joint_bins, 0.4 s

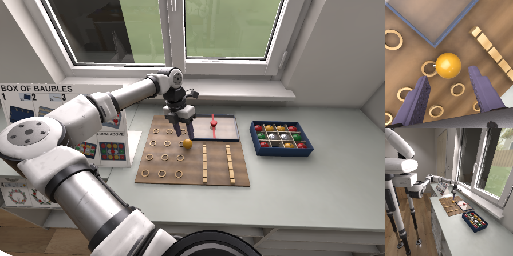R joints -76 102 94 101 63 86 -4, 671 173 75, -13 -23 -96, -29 -92 26, 51. Torso joints 546. Base. Head 16 45. Camera 248 22 560, 68 19 -71, 28 -96 0

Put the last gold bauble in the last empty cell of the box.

130 130 135 119 114 127 81 118 128 128 128 128 128 128
